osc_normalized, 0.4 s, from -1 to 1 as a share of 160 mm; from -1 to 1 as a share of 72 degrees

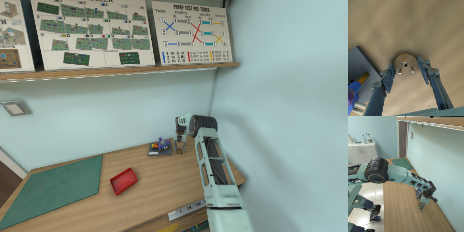R 678 45 804, 0 0 -100, -28 -96 0, 55. Base. Camera 10 130 1535, 85 -5 -52, -6 -100 0

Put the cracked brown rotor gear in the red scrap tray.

[-0.123, 0.203, 0.339, -0.005, 0.005, 0.061, 0.33, 0.000, 0.000, 0.000]
